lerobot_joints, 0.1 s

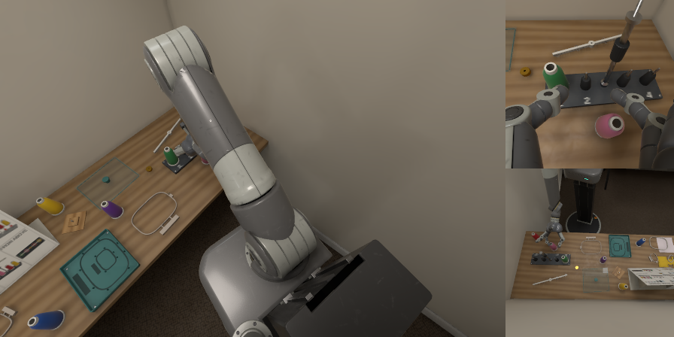R joints -1 49 -7 122 -2 -50 111, 688 -21 177, 77 7 -64, 12 -99 3, 59, tips 0 -42 176, 30 122 159, 0 40 178, -30 123 158. Torso joints 905. Base. Head -36 58. Camera -4 116 980, 43 -31 -85, -59 -81 0
{"j1.pos": -1.1, "j2.pos": 49.2, "j3.pos": -7.2, "j4.pos": 122.2, "j5.pos": -2.3, "j6.pos": -49.8, "j7.pos": 110.8, "grip.pos": 39, "thumb_x.pos": 0.0, "thumb_y.pos": -42.4, "thumb_z.pos": 176.0, "index_x.pos": 30.3, "index_y.pos": 122.3, "index_z.pos": 159.2, "middle_x.pos": 0.0, "middle_y.pos": 40.4, "middle_z.pos": 178.3, "ring_x.pos": -30.3, "ring_y.pos": 123.3, "ring_z.pos": 158.4, "t1.pos": 905.4, "forward.pos": 0.0, "left.pos": 0.0, "turn_left.pos": 0.0, "pan.pos": -36.3, "tilt.pos": 58.1}

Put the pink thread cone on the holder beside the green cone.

{"j1.pos": 5.9, "j2.pos": 45.7, "j3.pos": -7.9, "j4.pos": 123.9, "j5.pos": -19.0, "j6.pos": -45.2, "j7.pos": 113.8, "grip.pos": 39, "thumb_x.pos": 0.0, "thumb_y.pos": -42.7, "thumb_z.pos": 176.0, "index_x.pos": 30.3, "index_y.pos": 125.6, "index_z.pos": 155.9, "middle_x.pos": 0.0, "middle_y.pos": 40.7, "middle_z.pos": 178.3, "ring_x.pos": -30.3, "ring_y.pos": 124.7, "ring_z.pos": 157.0, "t1.pos": 905.5, "forward.pos": -0.1, "left.pos": 0.0, "turn_left.pos": 0.0, "pan.pos": -36.3, "tilt.pos": 58.1}
